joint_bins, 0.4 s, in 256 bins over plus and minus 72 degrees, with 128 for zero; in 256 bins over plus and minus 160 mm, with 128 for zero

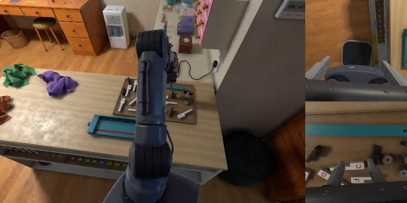R joints 62 36 -26 77 15 50 -15, 164 -700 852, 0 0 -100, -96 -29 -1, 50. L joints -37 18 3 86 -16 89 42, 375 43 1175, 0 0 -100, 0 -100 0, 110. Torso joints 528. Base. Head -68 52. Camera 0 -73 1535, 23 -57 -79, -93 -37 0

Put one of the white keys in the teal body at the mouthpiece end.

127 126 128 135 128 123 128 103 128 128 128 128 128 128 128 255 128 128 128 128 128 128
